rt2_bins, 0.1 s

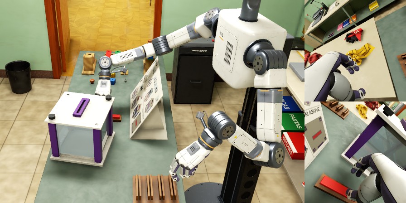R 585 -320 95, -2 8 -100, 33 94 7, 37, tips 15 21 124, 24 73 125, 6 73 125, -10 41 66, -21 39 59. L 465 424 281, 0 0 -100, -100 -9 0, 44, tips 15 -17 124, 23 -76 125, 6 -76 125, -10 -40 66, -21 -39 59. Base. Camera 868 1205 1134, -28 -79 -54, -95 30 5

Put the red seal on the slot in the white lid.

0 127 127 124 124 128 129 157 128 128 128 128 128 128 128 128 128 128 128 128 128 128 128 128 128 128 128 128 128 139 128 128 128 128 128 128 128 128 128 128 128 128 128 128 128 128 128 128
